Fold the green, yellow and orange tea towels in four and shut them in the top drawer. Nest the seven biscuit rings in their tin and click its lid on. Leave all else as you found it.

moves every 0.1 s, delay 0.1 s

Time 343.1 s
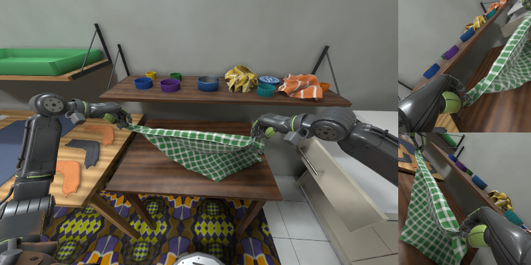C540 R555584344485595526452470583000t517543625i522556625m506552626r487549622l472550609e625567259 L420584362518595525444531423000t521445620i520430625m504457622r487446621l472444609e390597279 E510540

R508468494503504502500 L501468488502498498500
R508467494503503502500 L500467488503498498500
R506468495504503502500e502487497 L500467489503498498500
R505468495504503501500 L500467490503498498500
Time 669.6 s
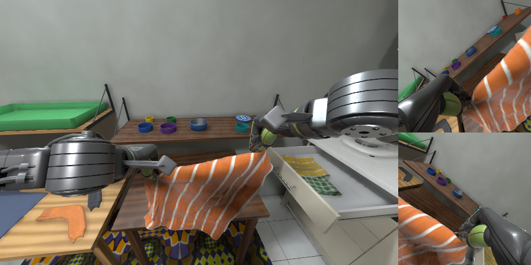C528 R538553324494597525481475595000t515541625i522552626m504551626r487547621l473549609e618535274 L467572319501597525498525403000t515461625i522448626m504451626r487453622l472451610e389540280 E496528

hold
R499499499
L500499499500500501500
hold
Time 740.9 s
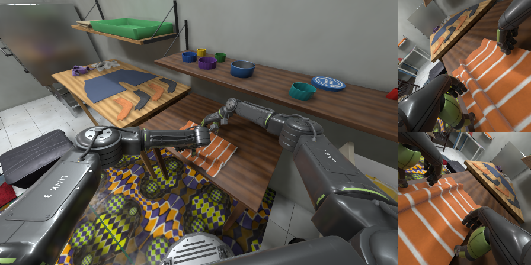C545 R515637388500600500408500538051t515514624i521580626m504580626r487580622l472583609e574572317 L486638353500600500570500428052t515487624i521420626m504420625r488419621l472417609e438567301 E490545

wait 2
R499498499
hold
L499499499
L498499499
hold
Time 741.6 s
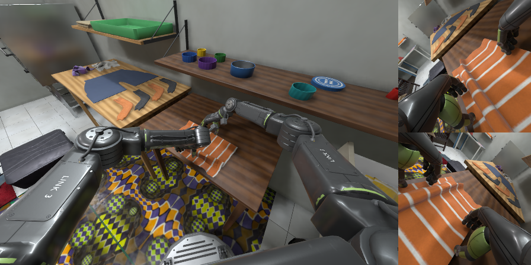C545 R514637388500600500408500538051t515514624i521580626m504580626r487580622l472583609e573572317 L486638353500600500570500429052t515487624i521420626m504420625r488419621l472417609e438567301 E490545

hold
hold
R499501498 L500502498
R498504497 L500505498
R497506496 L500506498500501500500
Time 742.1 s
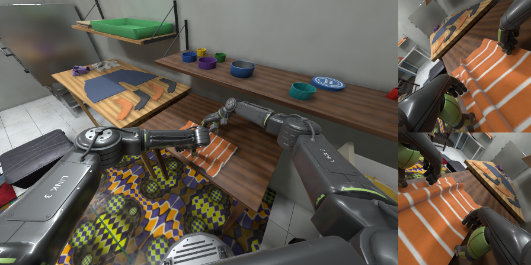C545 R514638388500600500408500538051t515514624i521580626m504580626r487580622l472583609e573573317 L486638352500600500570500429052t515487624i521420626m504420625r488419621l472417609e438568301 E490545

R497505497 L499505498e499507498
R497502498 Le501507499
hold
hold
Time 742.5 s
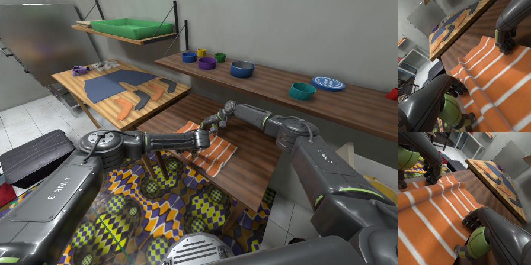C545 R513640387500600500408500538051t515514624i521580626m504580626r487580622l472583609e572574317 L486641352500600500570500428052t515487624i521420626m504420625r488419621l472417609e438570300 E490545

hold
R500499498 L500500499
R500501498 L499501499
R500502498 L499502498
R499502499 L499502499
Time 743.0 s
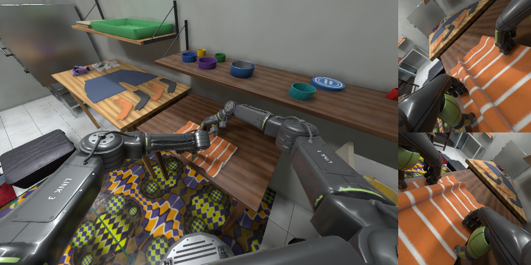C545 R513641387500600500408500538051t515514624i521580626m504580626r487580622l472583609e572574317 L486641352500600500570500428052t515487624i521420626m504420625r488419621l472417609e438571300 E490545

R499501499 L499502499
R499502499 L499502499
R499502499 L500503499
R499502498
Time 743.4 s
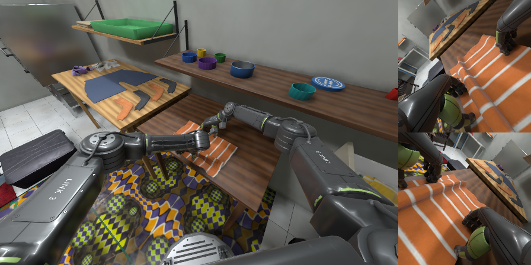C545 R513642388500600500408500539051t515514624i521580626m504580625r487580622l472583609e571575317 L486642352500600501570500428052t515487624i521420625m504420625r488419621l472417609e438571300 E490545

R499502498
R500503499m500501500 Li501499500
hold
Ri500501500
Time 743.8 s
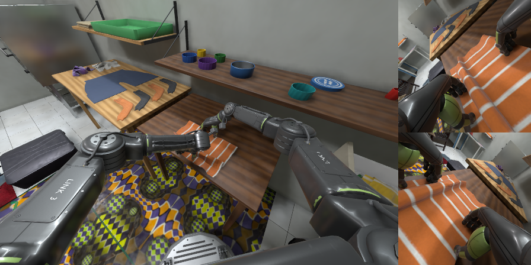C545 R513643388499600501408499539051t515513625i521579626m504579625r487580622l472583609e571576317 L486642353500600501570501429052t515487624i521420625m504420625r488419621l472417609e438572301 E490545

Li501499500
Li501498500m500499501
Ri500502500
Rt500505500i500495500m500496501r500495500l500496500 Lt500495500i500505500m500504500r500505500l500506500
hold
R500503498t500505500i500495500m500495500r500495500l500496500 Lt500495500m500505500r500505500l500506500
Rt500505500i500494500m500495500r500494500l500495500 Lt500495500i500505500m500504500r500505500l500506500
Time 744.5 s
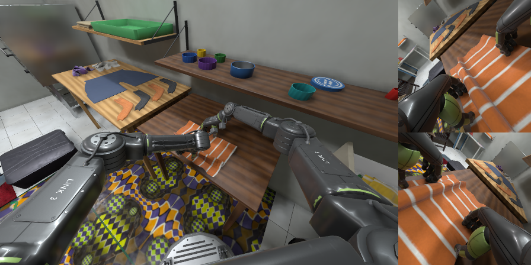C545 R513643388499600501408499538045t515516625i521576626m504577625r487576622l472579609e571576317 L486642353500600501570501428046t515484624i521423625m504423625r488424622l472422609e438572301 E490545

Ri500494500m500495500r500494500 L500502497i500505500m500504500r500505500l500506500
Rt500505500i500494500m500495500r500494500l500495500 Lt500496500i500505500m500504500r500505500l500505500
Rt500505500i500494500m500495500r500494500l500495500 Lt500496500i500505500m500504500r500505500l500505500
Rt500506500i500494500m500495500r500494500l500495500 Lt500495500i500505500m500504500r500505500l500505500
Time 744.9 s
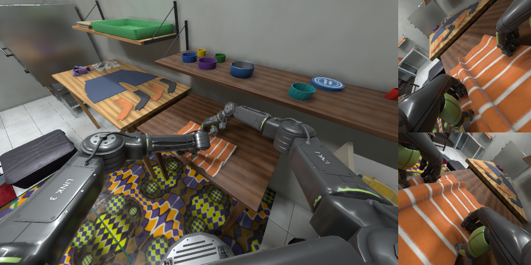C545 R513643388499600501408499538036t515519625i521571626m504571625r487569622l472573609e571576317 L486642353500600501570501428038t515480624i521427625m504428625r488430622l472429609e438572301 E490545

Rt500506500i500494500m500495500r500494500l500495500 L499503498t500495500i500505500m500504500r500505500l500505500
Rt500506500i500493500m500495500r500494500l500495500 Lt500495500i500505500m500504501r500505500l500505500
Rt500507499i500493499m500495500r500494500l501494500 Lt500495500i500505500m500504501r500505500l500505500
Rt500507499i500493499m500495500r500494500l501494500 L500502498t500494500i499505500m500505500r500505500l500505500
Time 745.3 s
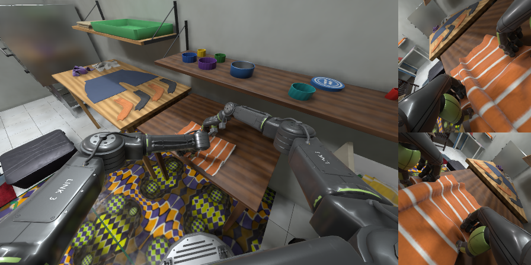C545 R513643388499600500408499538025t515525625i521565626m504564625r487561622l472567609e571576317 L486642353500600501570501428029t515476625i522432626m504433625r488436622l472436609e438572301 E490545

Rt500506500i500493500m500495500r500494500l500494500 Lt500494500i499506500m500505500r500505500l500505500
Rt500505500i500495500m500495500r500494500l500495500 L500503498t500494500i500506500m500505500r500505500l500505500
Rt501505500i500494500m500495500r500494499l500495500 Lt500494500i500506500m500505500r500505500l501505500
R501503498t501506500i500493500m500495500r500494499l500494500 Lt500493500i500506500m500505500r500505500l501505500
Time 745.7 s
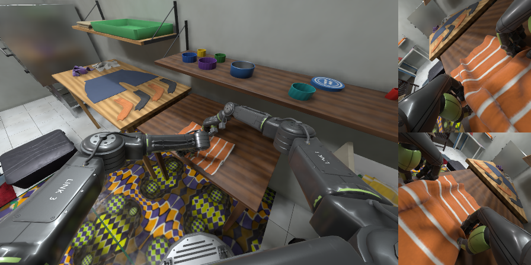C545 R513643388499600500408499538012t514531625i521558626m504558625r487554622l472559609e571576317 L486642353500600501570501428017t515470625i521438626m504439625r488443622l472442609e438572301 E490545

Rt500506500i500493500m500495500r500494500l500494500 Lt500493500i500507500m500505500r500505500l500505500
Rt500507500i500491498m500495500l500494500 Lt500493499i500507499m500505500r500505500l500505500
Rt500508499i500492497m500494499l500494500 L499503498t500492499i500508499m500506500r500505500l500505500
Rt500504499m500494499 L499502498t500496499i500508499m500506500r500505500
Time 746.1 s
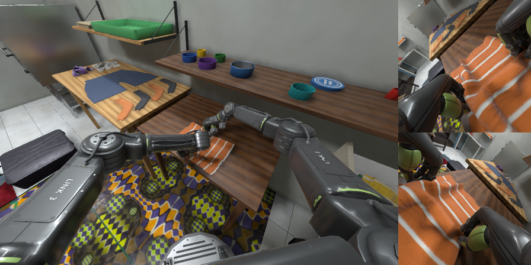C545 R513642388499600500408499539004t515534626i522553626m504554626r487548622l472553610e571576317 L486642353500600501570500428007t515466625i521444626m504444626r488448622l472448609e438572301 E490545

Rt501512497i499495498m500497498 Li500506499m500501499
Rt502525492i498489496m501494497 L500503497t501490497i499504498m500503498
Rt504536484i497484492m501491495 Lt502477492i498509496m500506497
Rt504539482i497481491m501490495 Lt504468486i498515493m500508497
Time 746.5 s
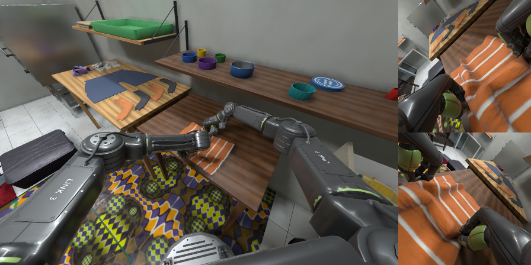C545 R513642388500600500408500539001t515535626i521550625m504552626r487546622l472549610e571576317 L486642353500600500570500428000t515463625i521449626m504448625r488453622l472451609e438572301 E490545

R500503499 Lt505466483i498518491m501508496
Li499519491
L498503499
L499503499
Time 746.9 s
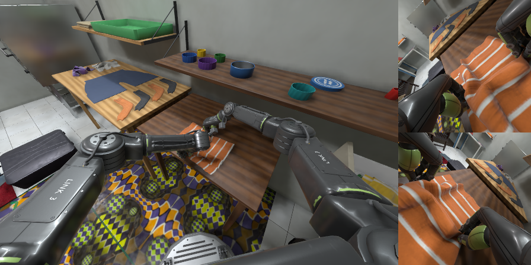C545 R513642388500600500408500539000t515536625i522550626m504552626r487546622l472549610e571576317 L486642353500600501570500428000t515460624i521448626m505449625r488453622l472451609e438572301 E490545

Lt505468484
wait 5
R500502498
hold
R500503499m501489495
hold
Rt504538482
hold
hold
hold
R500501497500499501500 L497500497500500501500
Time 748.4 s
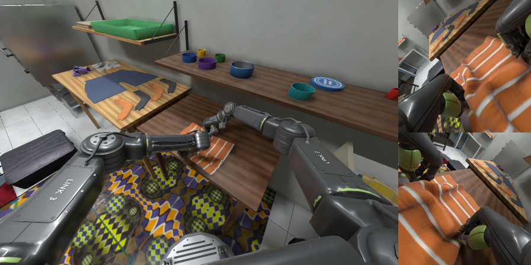C545 R513642388500600500408500538000t515537626i522550626m503551626r487546622l472549610e570576317 L486642353500600501570500428000t514460624i521448626m505449625r488453622l472451609e438572301 E490545

R499498496501499503500 L497498496501500502500
R498495494502500504500 L496494494503499504500
R497491493502500505500 L496490493504499505500
R497488493502500506500 L496488492504500505500
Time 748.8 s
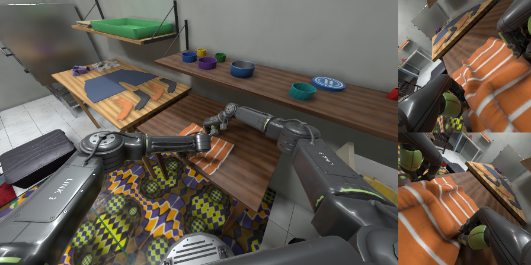C545 R512641386496600502408495538000t515537626i522550626m503551626r487546622l472549610e574576315 L485641351496600504570505429000t514460624i521448626m505449625r488453622l472451609e438571300 E490545

R496487492503500507500 L496487492505500505500
R495486491503500507500 L494487492505500505500
R495485491503501507500 L493486491505500505500
R493484490503501506500 L492485490504500505500
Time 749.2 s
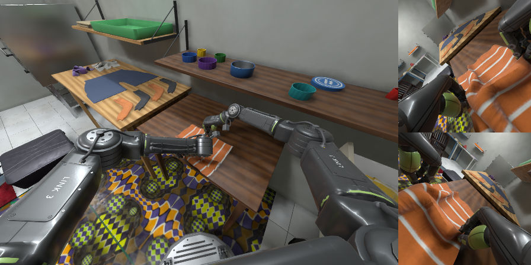C545 R510636383486599506409485537000t515537626i522550626m503551626r487546622l472549610e581576313 L483636348489599511569516429000t514460624i521448626m505449625r488453622l472451609e437569301 E490545

R493484488503501506500 L492485488504501505500
R492484487502501506500 L491484488505501505500
R493485486502501506500 L491484488505501504500e495489501
R493484487502501506500 L491484488504501504500
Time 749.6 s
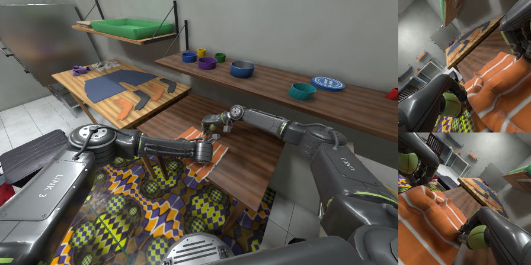C545 R507630379477597510411475538000t515537626i522550626m502552626r487546622l472549610e587576310 L480629344482597518567526430000t514460624i521448626m505449625r488453622l472451609e435565301 E490545

R493484487502501506500e511495495 L491484488504501504500
R492483487502501505500 L492484488504501504500
R493483488502501504500 L492483489503501504500
R494483488502501503500 L492483490502502503500
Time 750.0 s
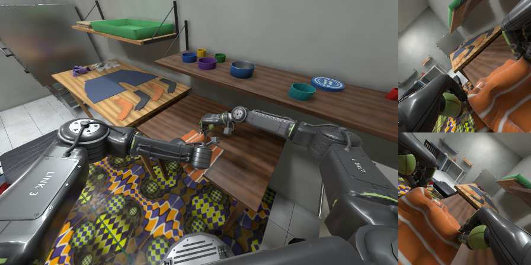C545 R504623374469594513414467539000t515537626i522550626m502552626r487546622l472549610e593573308 L476623339477594524564533431000t514460624i521447626m505449625r488453622l472451609e432561301 E490545

R495481489501502503500 L493482491502502502500
R496481489501502502500e505495499 L493481492502502501500e493486499
R496480490501502501500e507485499 L494480493501502500500e494479500
R497480490500503501500e506481500 L494480494500503500500e494474499
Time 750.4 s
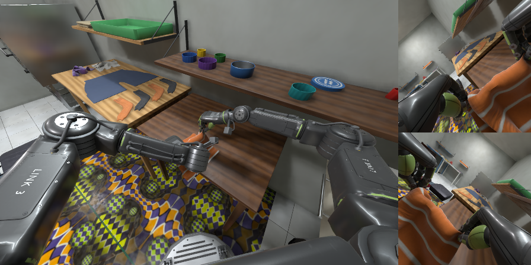C545 R502615370467593516416463540000t515537626i522550626m502552626r487546622l472549610e597570306 L473615336475593528561537430000t514460624i521447626m505449625r488453622l472451609e429556301 E490545

R497479491500503500500e505483499 L494480494500503500500e494476497
R497482491500503500500 L494482495500502500500e495478497
R498484493 L495484495500502500500e497476496
R498486494500502500500 L496486496500502500500e497483497
